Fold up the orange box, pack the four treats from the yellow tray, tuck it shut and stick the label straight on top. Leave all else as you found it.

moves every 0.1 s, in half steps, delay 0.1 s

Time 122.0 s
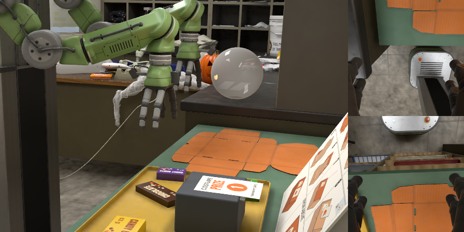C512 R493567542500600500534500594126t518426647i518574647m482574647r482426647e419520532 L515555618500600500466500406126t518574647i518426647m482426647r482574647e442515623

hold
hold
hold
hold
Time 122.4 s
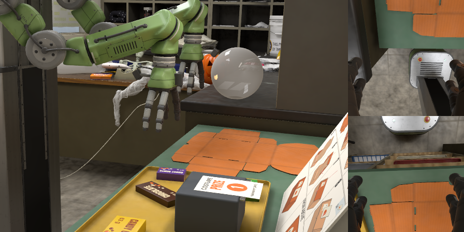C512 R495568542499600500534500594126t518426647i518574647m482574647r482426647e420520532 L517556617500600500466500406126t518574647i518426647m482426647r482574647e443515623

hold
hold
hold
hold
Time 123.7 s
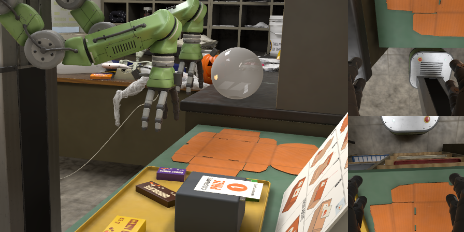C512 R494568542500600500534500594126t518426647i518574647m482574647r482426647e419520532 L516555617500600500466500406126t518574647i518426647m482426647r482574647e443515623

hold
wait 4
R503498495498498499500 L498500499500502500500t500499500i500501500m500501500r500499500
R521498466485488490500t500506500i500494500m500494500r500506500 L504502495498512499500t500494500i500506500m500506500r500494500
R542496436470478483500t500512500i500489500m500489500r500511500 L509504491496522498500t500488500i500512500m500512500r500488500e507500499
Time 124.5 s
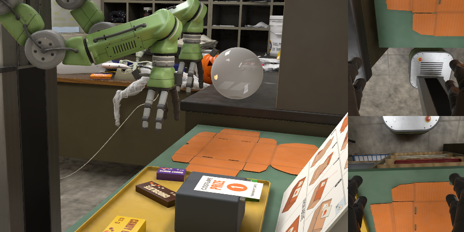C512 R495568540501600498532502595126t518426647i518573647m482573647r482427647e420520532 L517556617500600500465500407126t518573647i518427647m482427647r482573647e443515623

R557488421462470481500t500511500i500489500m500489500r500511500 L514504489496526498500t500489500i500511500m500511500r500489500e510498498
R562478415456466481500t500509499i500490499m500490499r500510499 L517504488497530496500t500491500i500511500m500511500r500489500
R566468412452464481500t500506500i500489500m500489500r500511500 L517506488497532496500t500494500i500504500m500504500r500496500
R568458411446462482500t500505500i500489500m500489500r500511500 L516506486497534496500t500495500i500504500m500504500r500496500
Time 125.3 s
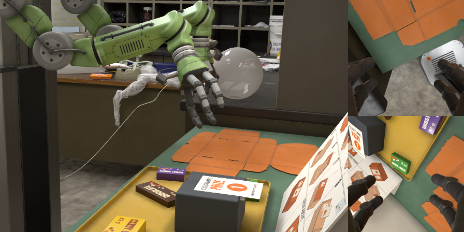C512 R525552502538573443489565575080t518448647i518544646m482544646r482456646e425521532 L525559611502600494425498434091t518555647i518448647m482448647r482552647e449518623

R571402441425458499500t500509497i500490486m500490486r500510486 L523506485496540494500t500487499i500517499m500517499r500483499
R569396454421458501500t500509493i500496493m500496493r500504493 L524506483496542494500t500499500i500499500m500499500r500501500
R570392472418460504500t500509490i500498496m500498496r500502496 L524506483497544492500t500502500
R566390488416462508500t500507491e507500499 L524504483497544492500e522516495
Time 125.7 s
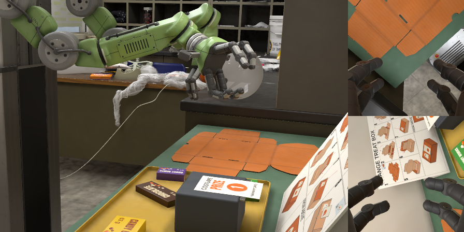C512 R542529489559536427471593522057t518460642i518533632m482533632r482467632e429521531 L531560607504599491407500462082t518551647i518453647m482453647r482547647e454519622

R563392504412462512500 L527504482498544490500
R562396519408464515500t500503496 L527502482498544490500r500502499
R561406539405466516500t500503496 L527502482498546490500
R557420552404468518500t500502501i500496499m500496499r500504499 L529504481499546488500
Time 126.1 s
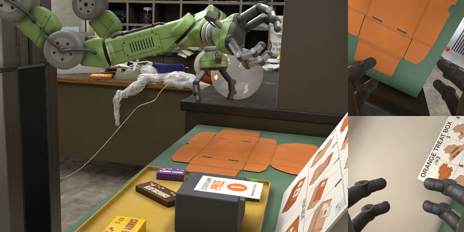C512 R557505492576496436464580453049t518467633i518532631m482532631r482468631e432520531 L537561603507599488400507496092t518554647i518447647m482447647r482554647e459522621

R553434564404470519500t500499501i500500499m500500499r500500499 L529502481499546488500
R549450573404470519500t500500498i500501500m500501500r500499500 L528500480501546489500
R545470580403472521500 L528500480502546487500
R541488585400472522500 L529500481500548487500
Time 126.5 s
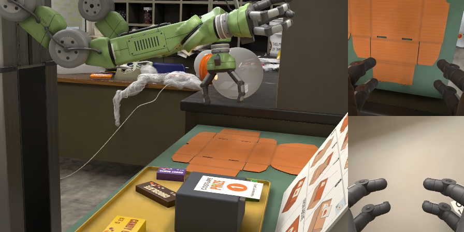C512 R570492507590474466471521407048t518467632i518531630m482531630r482469630e436519530 L544562599510598484406515531092t518554647i518447647m482446647r482554646e464523620

R536510585400472522500 L529500481500546487500
R530530579402474523500 L529500481503546486500
R523546571404474524500 L529498483503546486500
R517562564405472525500 L529496483503544486500
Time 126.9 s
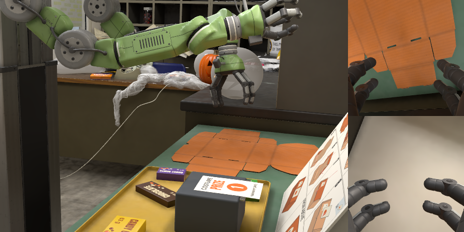C512 R578496526598479503492448415048t518468631i518532630m482532630r482468630e440519529 L551563594513597481425522562092t518554647i518447647m482446647r482554646e469523619

R508576553408470524500e520492492 L529496481503544484500
R500588540410470525500e518486491 L528496480503544484500
R490596524412470526500e518488491 L527496482505542485500
R484598510415468527500e521492490 L526496484505542485500e513498495
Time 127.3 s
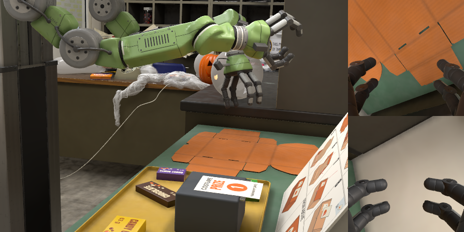C512 R580515537595509528518406470048t518468631i518532630m482532630r482468630e443519527 L558562590517596479453527584092t518554647i518447647m482446647r482554646e474522618

R476598495421468528500 L526494484505540485500
R469598481426468528500 L526496484505538485500
R463594471430468530500 L525494486505538485500
R457586461433468532500 L522494486505536485500
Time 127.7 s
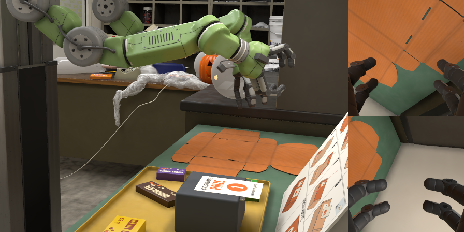C512 R574538535582547533537413533048t518468631i518532630m482532630r482468630e446517525 L565562587521595477484527595092t518554647i518447647m482446647r482554646e478521616

R452576452438470532500 L520494486504534487500
R450568447444470533500 L520494486506532487500
R448560443448470533500 L520494487506530487500
R447550440453472533500 L518494486506528487500
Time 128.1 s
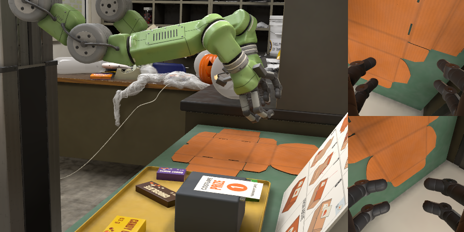C512 R563556524560577521540448575048t518468631i518532630m482532630r482468630e449515524 L570561583524594475512523597092t518554647i518447647m482446647r482554646e481520615

R445540440457476532500 L517494488506526487500
R450528444464478529500 L513494491505524489500
R469514467478486518500 L507494495502514492500
R489502490
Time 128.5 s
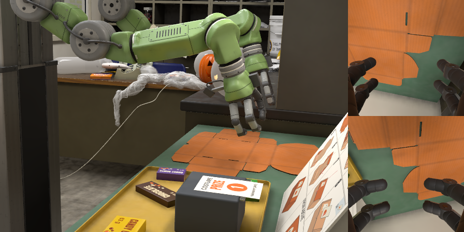C512 R552565511539592505532481593048t518468631i518532630m482532630r482468630e451513523 L574560581527593474532517593092t518554647i518447647m482446647r482554646e484519614

L497498501500500500500
hold
hold
hold
hold
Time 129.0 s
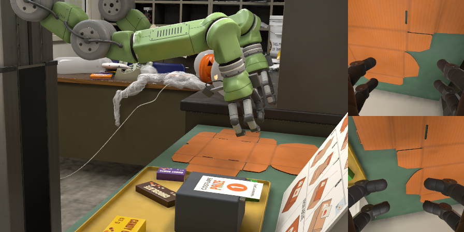C512 R551565511538593504532483593048t518468631i518532630m482532630r482468630e452513522 L574560581527593473532517593092t518554647i518447647m482446647r482554646e484519614

hold
R497498501 L496498500
hold
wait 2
R509536495e513490495 L512534503e508486502
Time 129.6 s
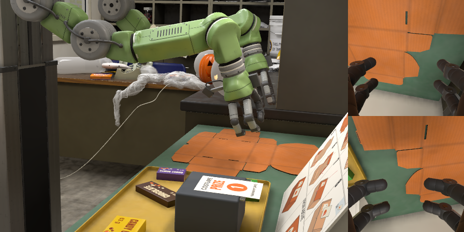C512 R551565511538593504532483593048t518468631i518532630m482532630r482468630e452513523 L574560581527593473532517593092t518554647i518447647m482446647r482554646e483519614

R521572490 L525572508e515486501
R522584491 L525584508
R514578494 L518578504
R504564497 L505564503
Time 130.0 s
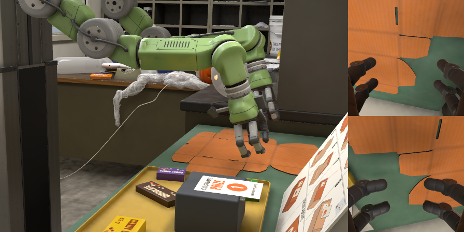C512 R556580510537593505532483593048t518468631i518532630m482532630r482468630e456512521 L579574582526593473532518593092t518554647i518446647m482446647r482554646e486517614

R496552500 L493552501
R492536503 L491536500
R493522501 L494522499
R496510500 L496512500
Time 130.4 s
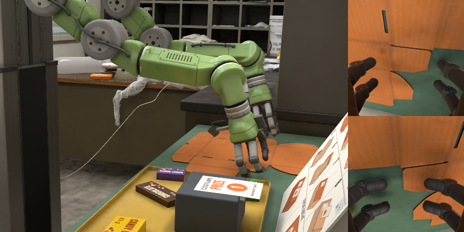C512 R556590509537593504532483593048t518468630i518532630m482532630r482468630e458513521 L579585582527593473532518593092t518554647i518446647m482446647r482554646e487518614

hold
Rt500500501
hold
L496504500
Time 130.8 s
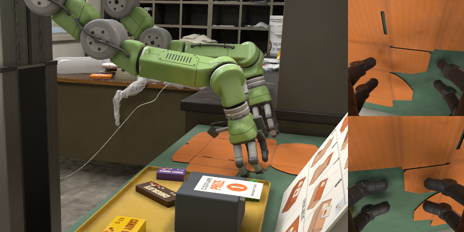C512 R556590509538593504532483593047t518469630i518532630m482532630r482468630e458512521 L579585582527593474532516593091t518554646i518446647m482446647r482554646e487518614

R489502504 L487502496
R480500508t500499502 L476500490
R471498508t500498502 L467498490
R463498507 L461498494t501499500
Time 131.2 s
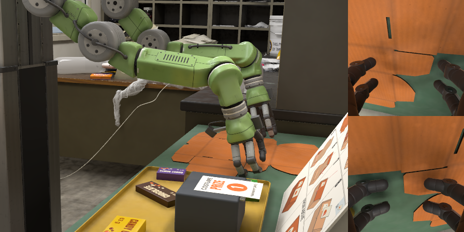C512 R554590510538593504532483593047t518469631i518532630m482532630r482468630e456514522 L576585581527593474532517593093t518555646i518446647m482446647r482554646e484519614

R459500507 L458498499
R454500507t500499500 L457498501t501499500
R454500507 L456500503
R454500507 L454500502
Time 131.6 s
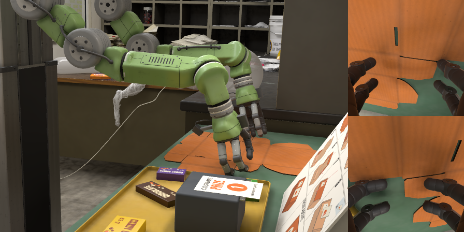C512 R545590512538593504532483593048t518468631i518532630m482532630r482468630e447518523 L567585581527593474532517593092t519554646i518446647m482446647r482554646e476523615

R454500507 L454500502t500499500
R454502507 L456500503
R455500505t500501499 L456500503
R460498505500502500500 L461496503t499500500
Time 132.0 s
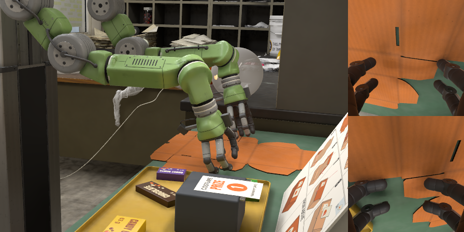C512 R535590513538592504532483593048t518468631i518532630m482532630r482468630e437522525 L558585582527592474532517593091t519554646i518446647m482446647r482554646e467526617

R481480502 L482480505
R501464498 L506464505
R508472497 L512472503
hold
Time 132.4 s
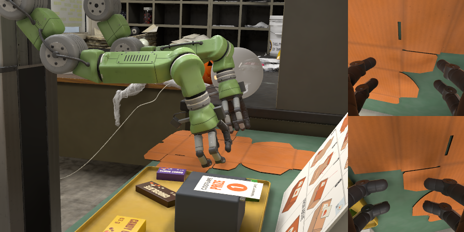C512 R532585513538592504533483593048t518468630i518532630m482532630r482468630e433522526 L555580583527592473532517593091t518554646i518446647m482446647r482554646e463527618

hold
L497498501
R500496500503500499500 L489498499502502501500
R519488494513498497500 L453494495507502508500
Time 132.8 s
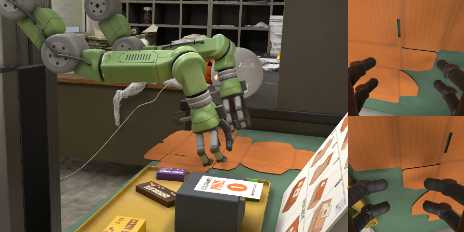C512 R533585513538592504533482593048t518468630i518532630m482532630r482468630e433522526 L555580583527593474532517593091t518554646i518446647m482446647r482554646e464527618

R537480487521498497500 L415492492515502514500
R545476482527498495500 L399492488518502518500
R546478483528498494500 L397494487520502519500
R549482486526498493500 L397502483518502518500
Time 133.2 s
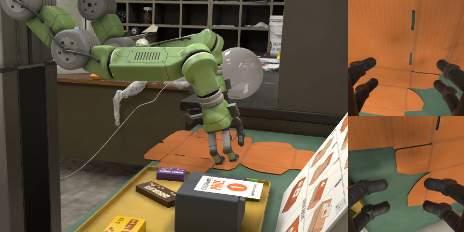C512 R541581511540589520531466589048t518468630i518532630m482532630r482468630e441519521 L537578581517597484532510594091t518554646i518446647m482446647r482554646e456527618

R552486490527500491500 L399510479515502519500
R554492491529500490500 L399516475514502518500
R554494491527500491500 L404522473513502515500
R543496494521500493500 L422526477510500512500
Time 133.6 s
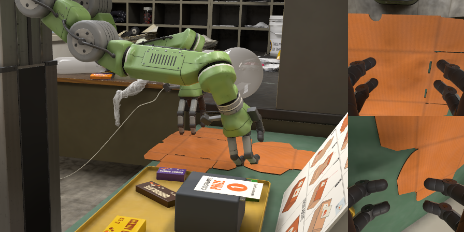C512 R553578509546580538528446580048t518468630i518532630m482532630r482468630e453513514 L515581577505600495533503595091t518554646i518446647m482446647r482554646e448527620

R529498496514500494500 L445528484506500510500
R512498499 L470530492504500506500
L489528499
L497514501
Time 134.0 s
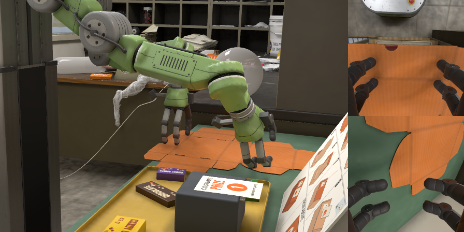C512 R559578508548575545526439575048t518468630i518532630m482532630r482468630e461508508 L505587574500600500532499595091t518554646i518446647m482446647r482554646e445527621

R497498501 L497504501
hold
Li500499499m500499499
R500500500 L497502501501500498500
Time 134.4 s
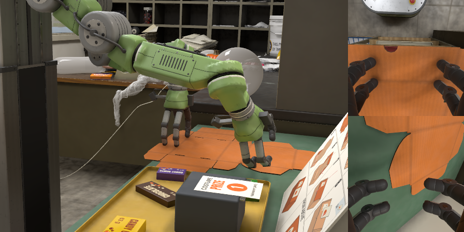C512 R559578508548575545526439575048t518468630i518532630m482532630r482468630e461508509 L505588574500600500532500595091t518554646i518447647m482447647r482554646e445527621

R504504502 L496502503498500490500
R505508504 L494502504494500481500m500499500
R505510504 L492504503492500476500
R507512504 L492504503493500474500
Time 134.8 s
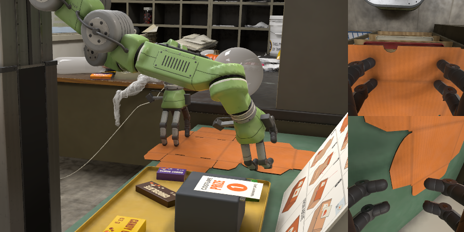C512 R560579508548575545526439575048t518468630i518532630m482532630r482468630e462507508 L505588574507600497532500595092t518554646i518446646m482446646r482554646e441528624

R510512503 L494504504492500476500t501500500i500499501m500501500
R508510506 L494506504493502479500
R509506518 L495504502496500485500i500499501
R511502532 L497504501499500493500t500500501
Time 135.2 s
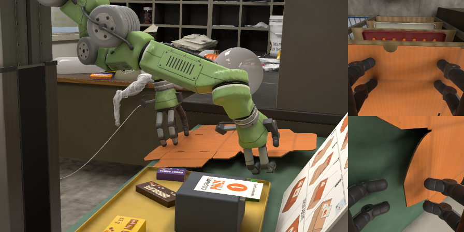C512 R562582510548575545526439575048t518468630i518532630m482532630r482468630e466505507 L504588574525596491533501595092t519554646i518446646m482446646r482554646e433528632

R512500539
R511498541
R507496537
R500496531
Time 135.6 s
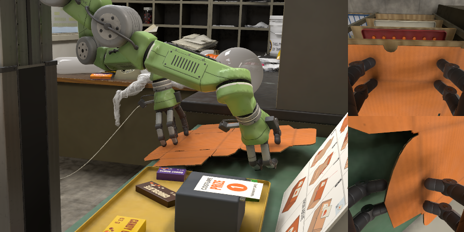C512 R565582518548575545526439575048t518468630i518532630m482532630r482468630e467504511 L504588574527596490533500595092t519554647i518446647m482446646r482554646e432528633

R493494528 Lt499501500
R485492522 Lt499501499
R488494512503500499500
Li500498501
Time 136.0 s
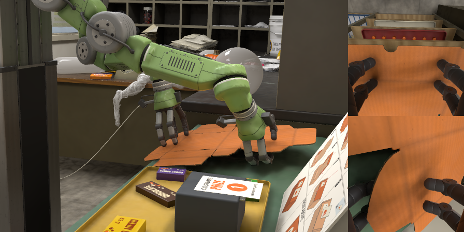C512 R563581523548575545526439575048t518468630i518532630m482532630r482468630e464508515 L504588574526596490533501594092t518554647i518446646m482446646r482554646e432528633

R500498500500500500500
hold
Lt501499500
L500500500500500496500
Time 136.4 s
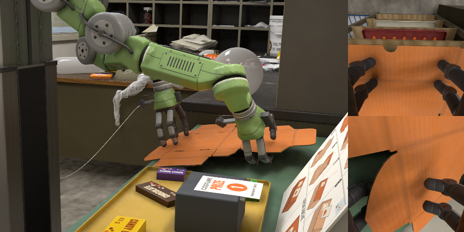C512 R563581523548575545526439575048t518468630i518532630m482532630r482468630e463509515 L504588574526596490533501594093t518555646i518446647m482446646r482554646e432528633

L505472498495500482500i500498500r500500501
L512446495492498467500
L522458491488498456500i500500499
L533484492484498450500i500501500
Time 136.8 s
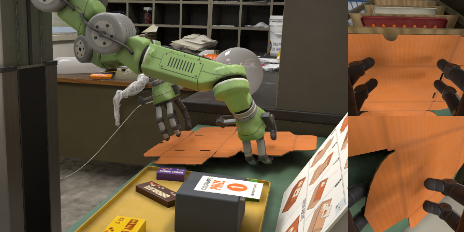C512 R564581523548575545526438575048t518468630i518532630m482532630r482468631e463509515 L507581573542590486533500595094t519554646i518444647m482446646r482555647e429527637

Rr500501500 L538498490482500446500i500501500
L537502487483500449500i500501500
L528512489486502460500
L518522491491502473500
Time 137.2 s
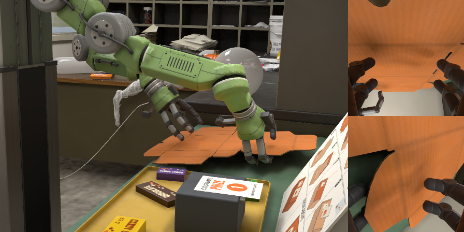C512 R563581523548575545526439575048t518468630i518532630m482532630r482468631e463509515 L516580570570567476532500595092t519554646i518445647m482446646r482555647e425526645

L509532495495500484500
L504534497496500489500
L500524500
Rt500501500 L499516502501500498500
